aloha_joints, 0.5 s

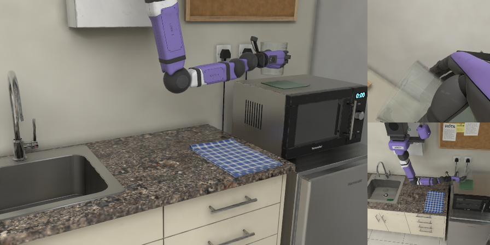R joints 3 4 100 -17 -14 95, 607 84 1288, 64 77 1, 77 -64 -1, 93, tips 15 -14 121, 21 99 120, 4 100 123, -12 98 119, -28 91 103. Torso joints 551. Base. Camera -572 -1159 1451, 48 83 -28, 87 -50 1
[0.057, 0.075, 1.752, -0.295, -0.239, 1.655, 1.00, 0.015, -0.014, 0.121, 0.021, 0.099, 0.120, 0.004, 0.100, 0.123, -0.012, 0.098, 0.119, -0.028, 0.091, 0.103, 0.551, 0.000, 0.000, 0.000]

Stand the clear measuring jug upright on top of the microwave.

[0.057, 0.073, 1.753, -0.296, -0.239, 1.656, 0.90, 0.014, 0.003, 0.123, 0.021, 0.082, 0.124, 0.004, 0.091, 0.123, -0.012, 0.091, 0.120, -0.028, 0.091, 0.104, 0.551, 0.136, -0.001, 0.001]
